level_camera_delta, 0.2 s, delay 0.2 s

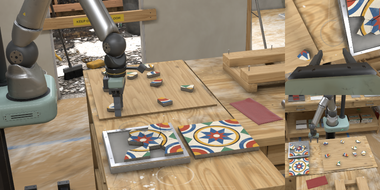R -113 652 1478, 0 100 -1, -4 -1 -100, 67. Base. Camera 723, -2 38 92, 100 5 0

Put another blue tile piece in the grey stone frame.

R481503601501510500500 B500500500
